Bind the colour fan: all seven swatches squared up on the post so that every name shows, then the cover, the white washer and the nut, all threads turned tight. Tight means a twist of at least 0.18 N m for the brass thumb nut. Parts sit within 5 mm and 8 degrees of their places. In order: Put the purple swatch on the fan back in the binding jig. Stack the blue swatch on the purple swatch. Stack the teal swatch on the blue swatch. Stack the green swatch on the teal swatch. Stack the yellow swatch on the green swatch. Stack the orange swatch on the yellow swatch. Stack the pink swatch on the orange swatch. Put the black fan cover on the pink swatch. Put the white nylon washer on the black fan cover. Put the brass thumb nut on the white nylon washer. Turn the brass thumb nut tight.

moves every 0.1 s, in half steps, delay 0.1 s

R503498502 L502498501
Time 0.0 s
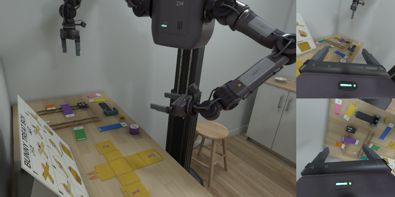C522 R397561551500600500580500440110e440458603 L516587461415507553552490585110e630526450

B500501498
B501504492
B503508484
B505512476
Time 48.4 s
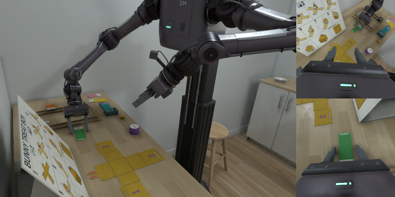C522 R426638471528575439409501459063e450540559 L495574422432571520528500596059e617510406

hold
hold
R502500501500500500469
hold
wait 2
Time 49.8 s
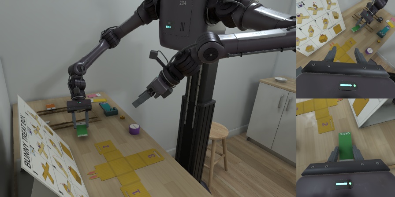C522 R431630470521575437405501469044e450540570 L495574423432571520528500596059e617510406

R546482478499534502500
R545488480498534499500
R547492481498536499500
R547494481499536502500
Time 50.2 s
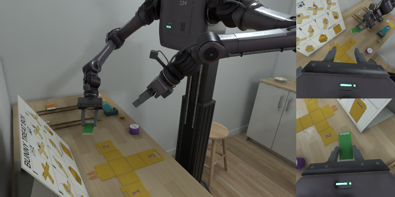C522 R441625465504575434400500494044e455543578 L495574423432571520528500596059e616510406

R548494482499534502500
R547494484500534500500
R546494483500534500500
R546494483500534500500
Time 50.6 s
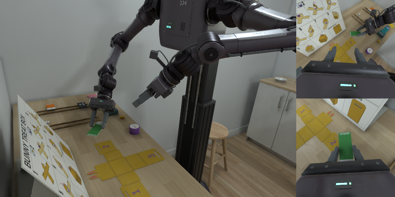C522 R451624461486575435402500522044e462549580 L495574423432571520528500596059e616510406

R546494483499536502500
R547494484499536502500
R546492486500534500500
R548494487500534500500
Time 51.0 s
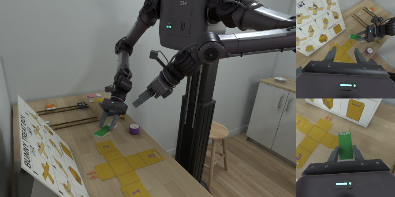C522 R461623456469574441412500547044e469556575 L495574422432571520528500596059e616510406

R545494487500534500500
R542494488500534500500
R536496490499528502500
R529496493501522503500
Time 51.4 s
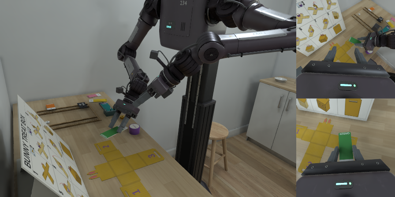C522 R471622453455575451427500568044e473561563 L495574422432571520528500596059e616510406

R517496497500514500500
Re511506488
R501498503
hold
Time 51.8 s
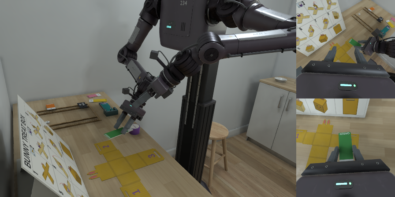C522 R475622452450575457435500576044e475562555 L495574422432571520528500596059e616510406

hold
hold
hold
hold
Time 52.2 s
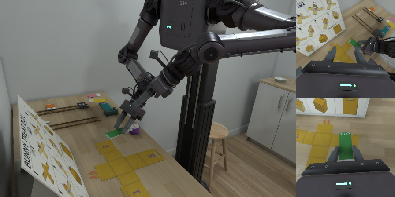C522 R475622452450575456434500575044e475562555 L495574422432571520528500596059e616510406

hold
hold
B500502495
B501505487
R499498502 B501509477
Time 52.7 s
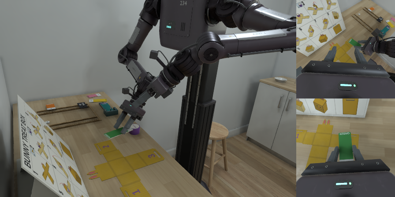C522 R475622452450575457435500576044e475562556 L495574423432571520528500596059e616510406

B502513469
B502516460
B503519452
B503522445
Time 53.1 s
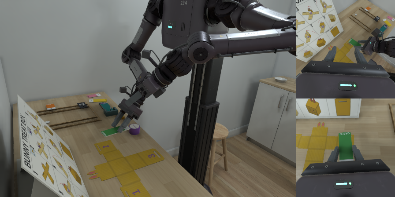C522 R471621455446575461442500581044e481562559 L488574424434571526537500593059e607510396

B504524439
B505526433
B505529428
B505530425
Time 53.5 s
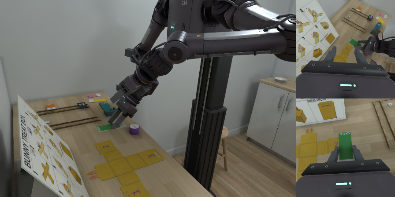C522 R464621463440575472458500591044e494562563 L476574430440571538553500585059e587510380

B506531423
B506531421
B506531419
B506531421
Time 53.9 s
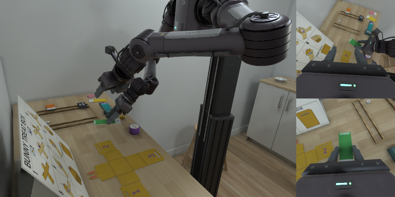C522 R458621475435575487481500598044e511562565 L462574439451571551572500569059e558511365

B506531423
B505530426
B505528429
B505526433
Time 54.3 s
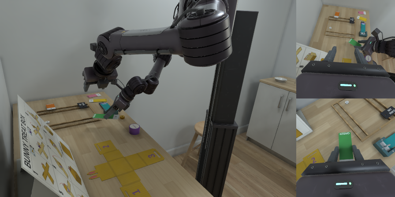C522 R455622488434575503505500600044e527562563 L450574453465571561586500550059e526511357

R503498502 B504524439
B503521447
B503518454
B503515462
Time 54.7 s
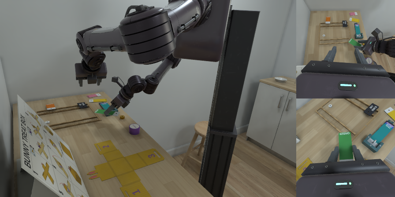C522 R455622498436575516523500597044e540562559 L443574465477571567594500533059e500511357

B502512470
B501508479
B500505488
hold
